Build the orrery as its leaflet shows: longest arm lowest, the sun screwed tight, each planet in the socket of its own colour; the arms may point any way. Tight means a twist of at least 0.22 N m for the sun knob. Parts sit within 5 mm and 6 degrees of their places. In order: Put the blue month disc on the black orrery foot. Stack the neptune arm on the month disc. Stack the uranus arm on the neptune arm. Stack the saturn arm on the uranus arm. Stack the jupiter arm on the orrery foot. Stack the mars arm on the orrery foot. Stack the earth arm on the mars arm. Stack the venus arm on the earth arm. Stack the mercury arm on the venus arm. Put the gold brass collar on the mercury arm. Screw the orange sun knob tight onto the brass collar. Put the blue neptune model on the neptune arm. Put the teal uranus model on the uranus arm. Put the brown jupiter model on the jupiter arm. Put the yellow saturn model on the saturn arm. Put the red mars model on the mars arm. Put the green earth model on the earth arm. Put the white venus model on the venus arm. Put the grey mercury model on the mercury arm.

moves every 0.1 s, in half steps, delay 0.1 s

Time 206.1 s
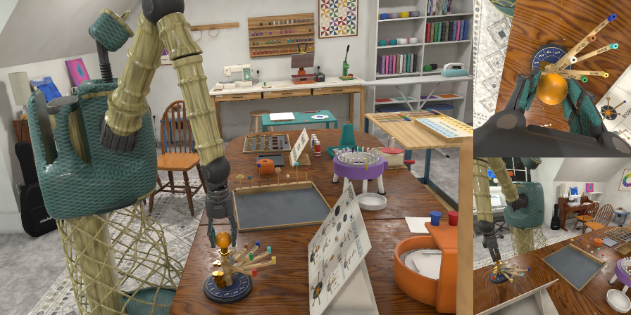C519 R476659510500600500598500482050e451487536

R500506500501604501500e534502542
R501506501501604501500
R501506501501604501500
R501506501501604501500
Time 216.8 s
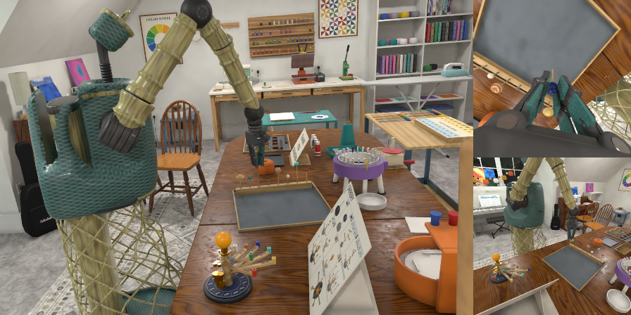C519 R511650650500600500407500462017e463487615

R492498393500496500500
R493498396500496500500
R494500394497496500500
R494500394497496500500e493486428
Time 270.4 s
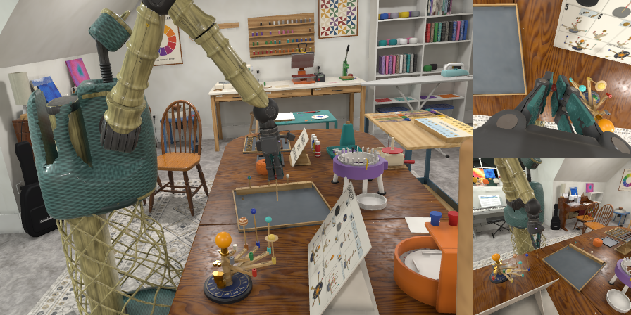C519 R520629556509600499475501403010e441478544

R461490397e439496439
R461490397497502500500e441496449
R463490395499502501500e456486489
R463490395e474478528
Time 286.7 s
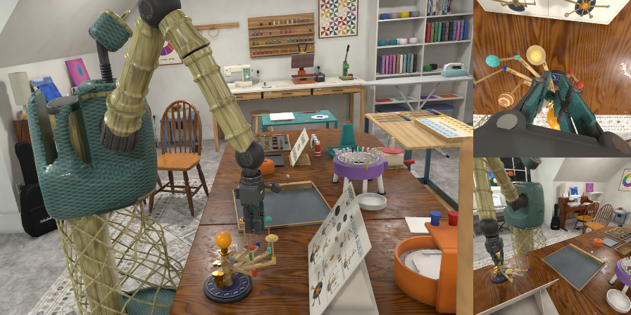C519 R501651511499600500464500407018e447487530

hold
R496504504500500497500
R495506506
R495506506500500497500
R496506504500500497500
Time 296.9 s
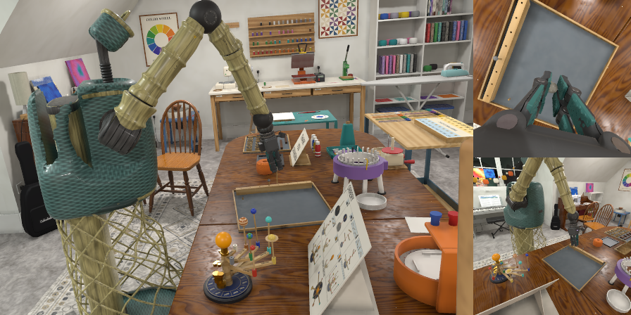C519 R529654645519598505525500403014e470491609

R465482402500476500500e483468395
R465482402500476500500e478470391
R462480403497476500500e474474387
R462480403497478500500e469478380
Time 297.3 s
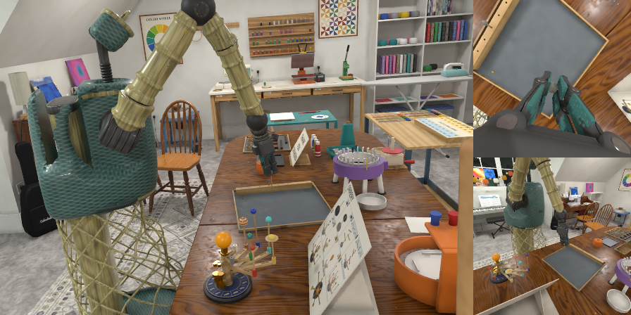C519 R521649623519598509543500410014e466485586

R463482401499478501500e465484373
R463484401499476501500e459490365
R463482401499476501500e450496356
R463480401497476500500e440504350
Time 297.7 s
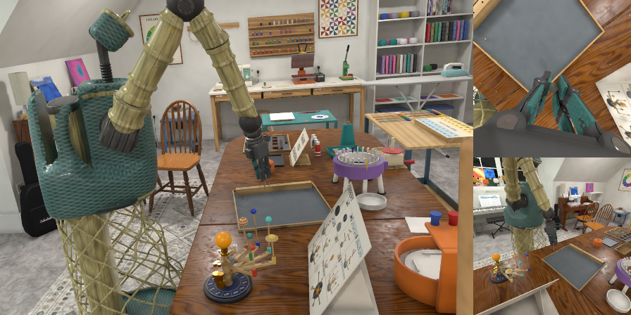C519 R512644599516598513560500420014e458483557

R463480401497476500500e431514345
R463482401499476501500
R465482402499478501500
R465484405499478501500e407526380
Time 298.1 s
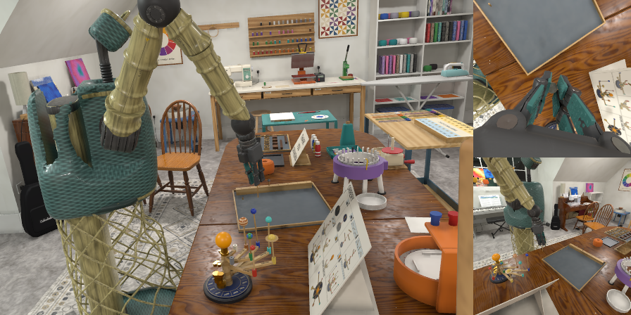C519 R505640580514598515572500431014e441488523

R470486423497480500500e431482475
R476488443497486500500e463440564
R482488454496488502500e480432596
R483488457496488502500e482448581
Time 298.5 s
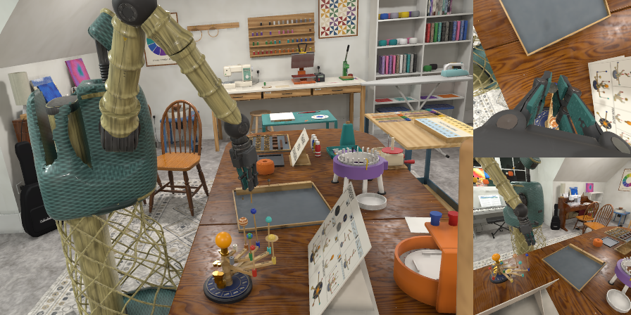C519 R499637565512598517580501440014e432481528

R481488450497488500500e480460566
R480490441500486500500e483468557
R482492440500486500500e484474547
R480488439500484500500e484474545
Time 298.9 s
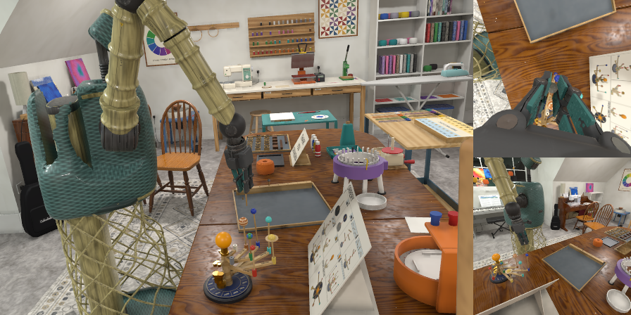C519 R494634552510598518586500449014e428474539

R471484430499482499500e486478544
R465486419497480500500e489484533
R465498411499478501500e493494510
R469518412499478501500e505506491
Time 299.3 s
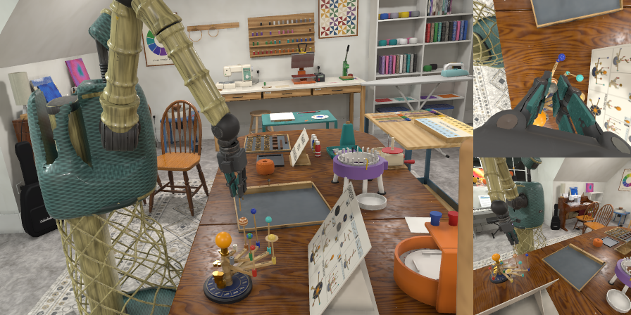C519 R488632536508598519592500461014e426472543

R474542428499480501500e527518479
R479560449499486501500e539530463
R489574471497492500500e543540450
R494576483497494500500e540540450
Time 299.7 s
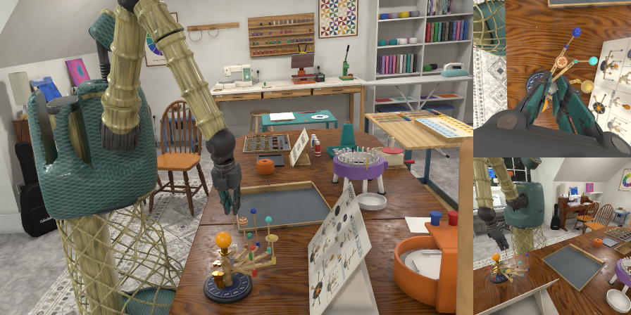C519 R484643524506598519596500471014e433478534

R497554494e528530466
R499528501e513514485
R499510504e504502498
Re497498503
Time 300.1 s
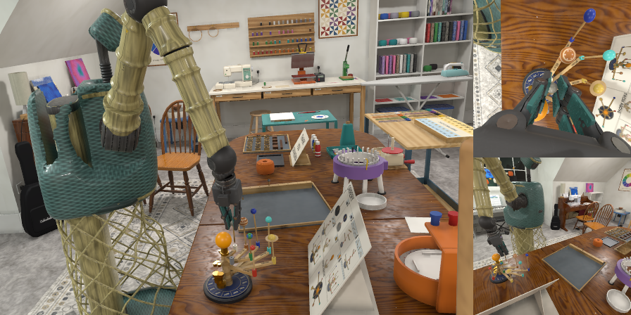C519 R484651523505598519596500472014e438483529

hold
hold
hold
hold
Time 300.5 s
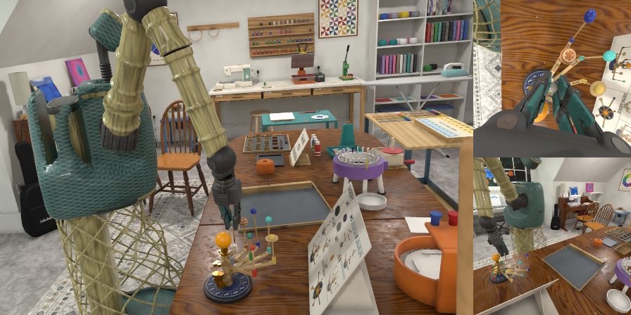C519 R484651523505598519596500472014e438483529

hold
hold
hold
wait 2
R499504499501500499500
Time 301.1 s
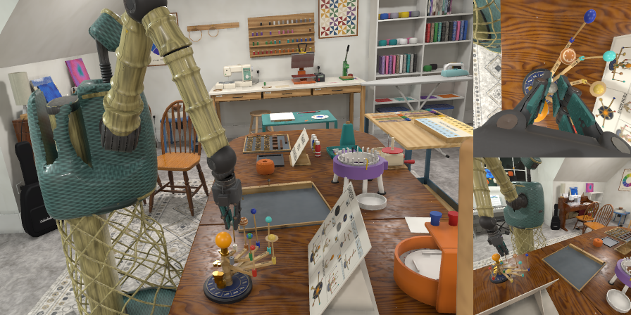C519 R484651523505598519596500472014e438483529

R500508497
R500508497501500499500
R500506500
R500506500
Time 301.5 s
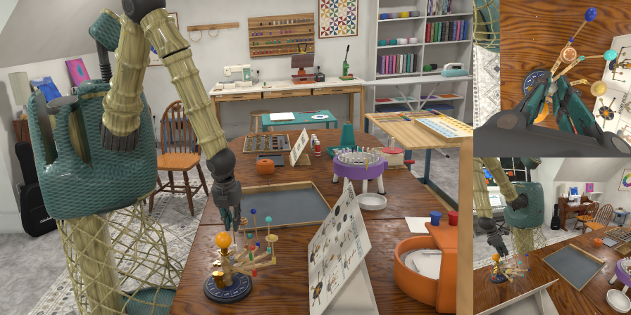C519 R484652523506598520596499472014e437484526

R499508501
R500510500
R500510500
R500508500
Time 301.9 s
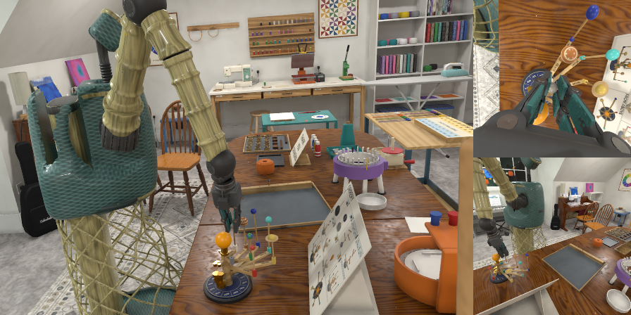C519 R484654523506598520596499472014e438486525

R499508501
hold
hold
hold
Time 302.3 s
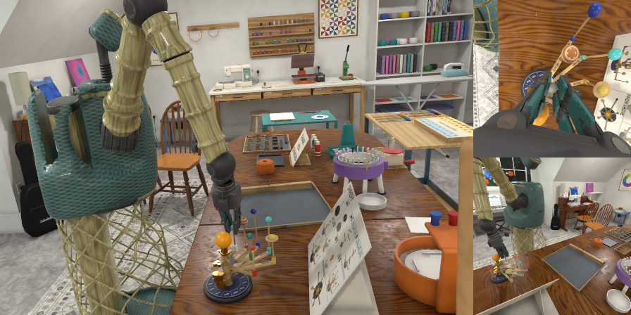C519 R484655523506598520596499472014e439486524

R500508503
R500516503
R500520500
R499518499500500500515
R499510501
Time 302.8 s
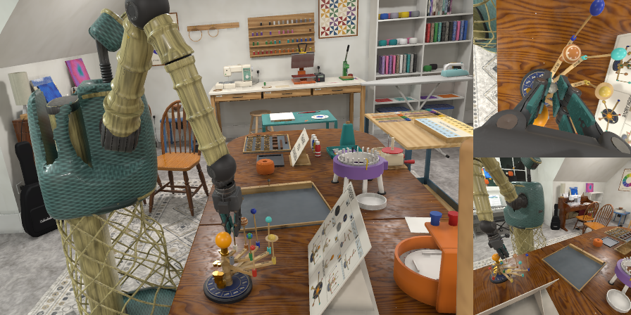C519 R484658523506598520596499473014e440489522

R499504501
hold
hold
hold
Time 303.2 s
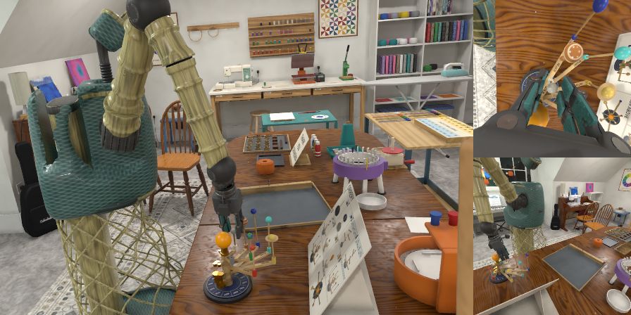C519 R483658523506598520596499473029e441489522

hold
hold
hold
hold
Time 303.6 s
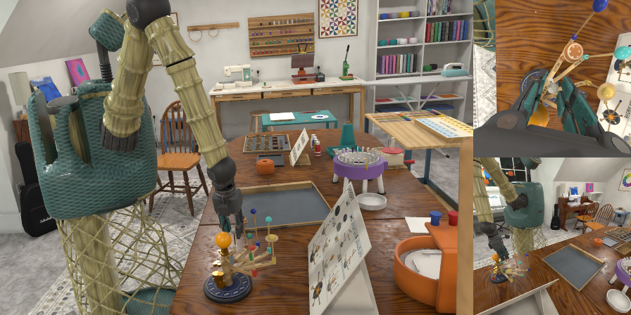C519 R483658523506598520596499472029e441489522

hold
Re482500487
Re473502476
Re475502477
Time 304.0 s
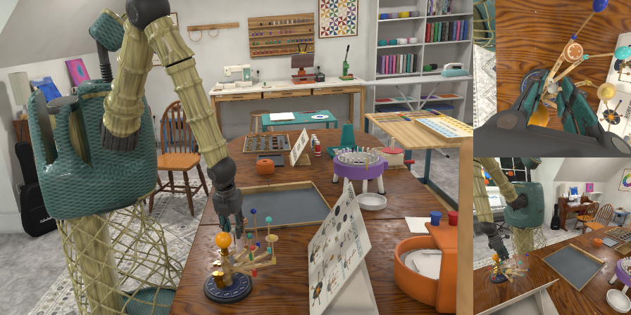C519 R483658523506598520596499472029e438490519

R500500500e478500483
R500488503
R500472503
R500452508
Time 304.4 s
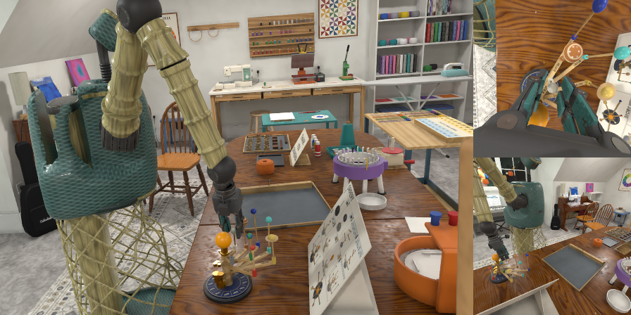C519 R484656523506598520596499472029e434488518

R502440518e467452551
R507450536e484456562
R512472557
R520496578499498501500
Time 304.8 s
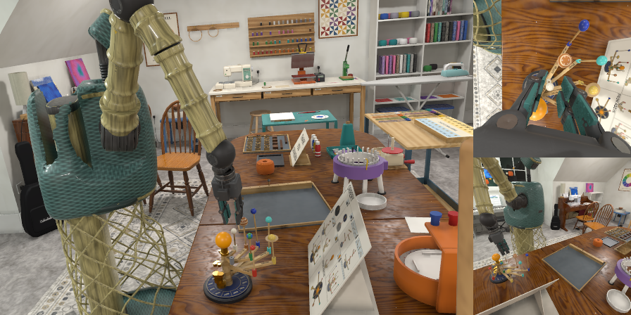C519 R485645531507598519596499472029e431480529

R524510592
R523516599
R523514602499498499500
R523514602
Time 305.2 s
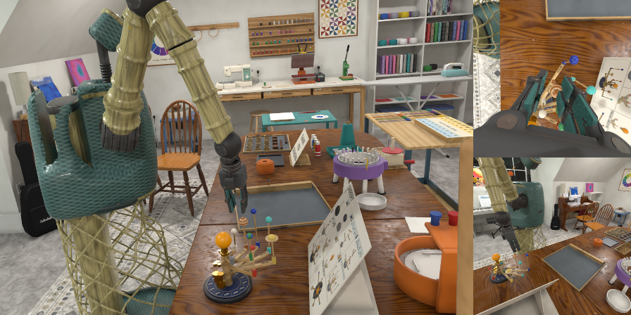C519 R490647551506598518597499474029e442479541

R524514601500500500500
R524516601500498500500
R524516601500498500500
R524514601e539504576
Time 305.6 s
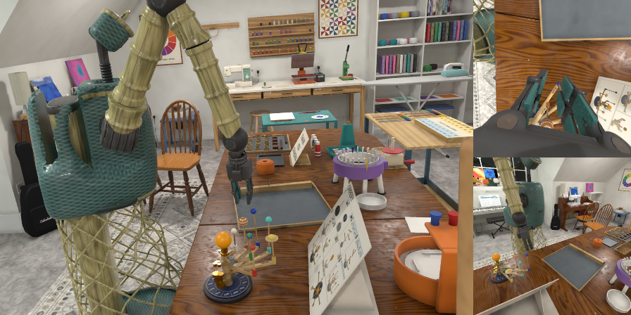C519 R495650573505599516597499475029e453480556

R524514601500500500500e536504579
R524514601500498500500e533506576
R524514601e529508575
R524514601500498500500e525510577
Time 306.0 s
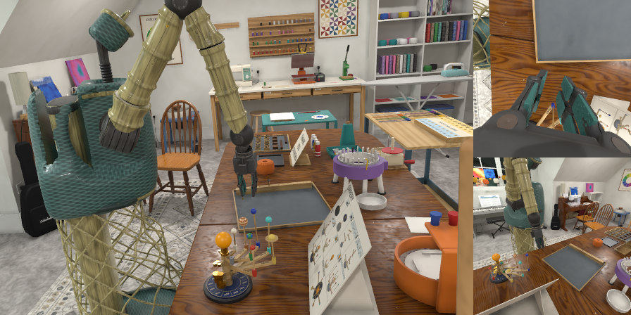C519 R500653592504599515597500476029e462482575

R524516601e520512578
R526514602e518512581
R526514602500498500500e513512577
R527514601499498499500
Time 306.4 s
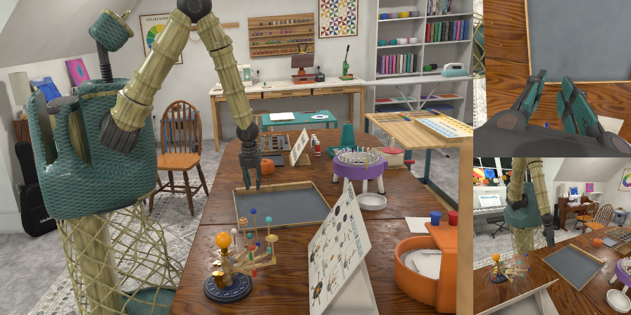C519 R505656614503599514597500477029e466486595

R526516599
R524514601
R524514601500498500500
R527514601
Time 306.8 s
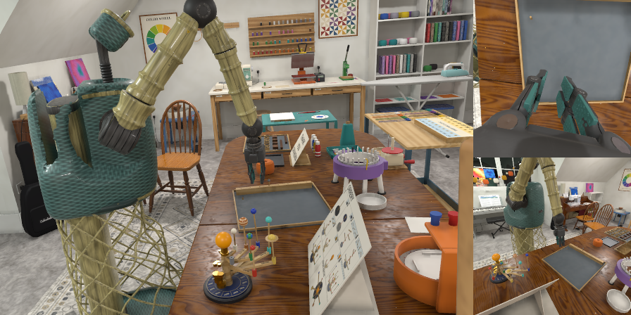C519 R510659636503599513597500478029e468491614

R526514602500498500500
R524514601e488524587
R524514601500498500500e485526587
R526514599
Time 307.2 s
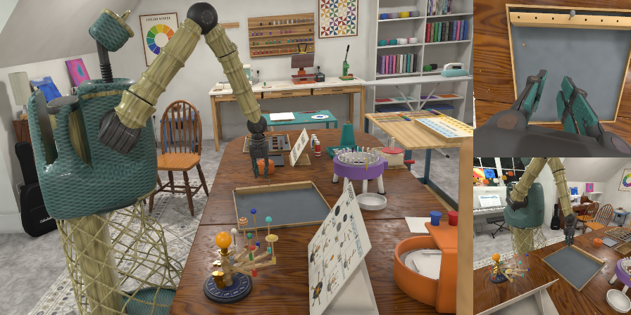C519 R515662658503599512598500479029e466497634

R526516599499498499500
R523516599e490534567
R523514599e502532542
R524516595500500500500e515534525
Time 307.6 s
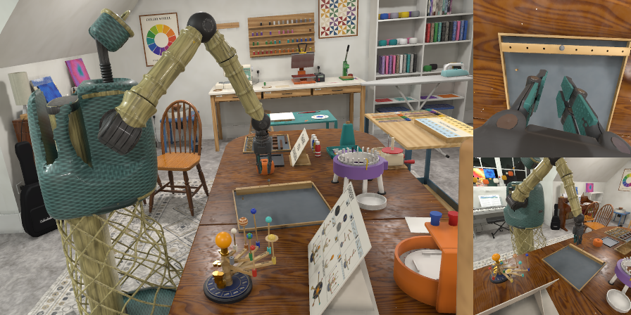C519 R521665680502599511598500480029e465505648

R522520585500498500500e523536516
R518534566500498500500e527538512
R510544542e530540509
R505540521e525528499
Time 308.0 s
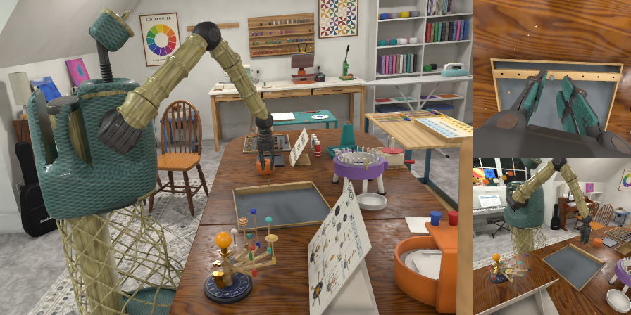C519 R525671696501600510598500481029e471514652

R502528507e518516492
R500514500e510504492
Re501496496
hold
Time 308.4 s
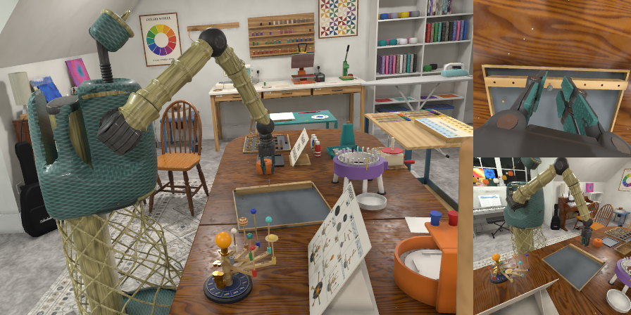C519 R525675698502599510598500481029e473517652

hold
hold
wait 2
R500516500
R501530499
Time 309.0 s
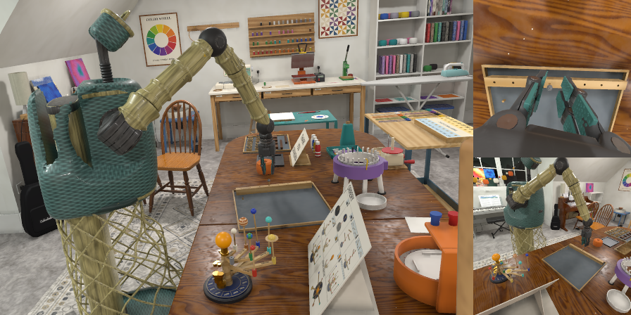C519 R525675698502599510598500481029e474518652

R501538499
R500540500
R499534499
R499526499
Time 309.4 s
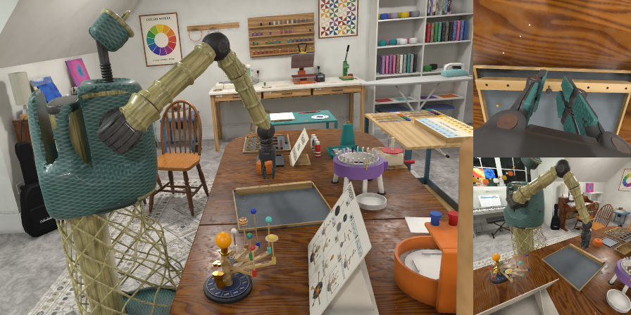C519 R526683698502599510598500481029e477523653

R500514500
hold
hold
R499502501499500499471
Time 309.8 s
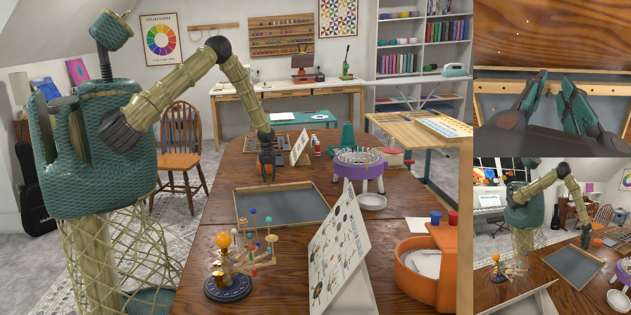C519 R526686698502599510598500481029e478524653

hold
R500502500500500500500
hold
hold
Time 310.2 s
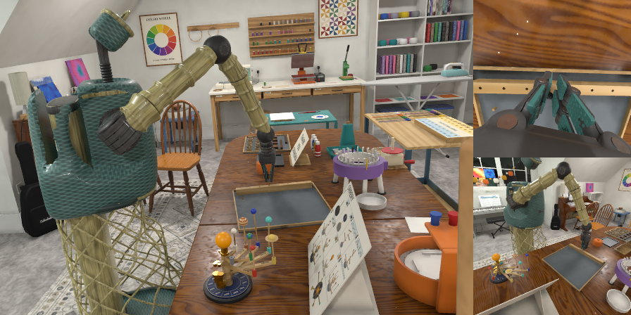C519 R526686698502599510598500481012e477525654

hold
R499488501
R499470499
R498438496
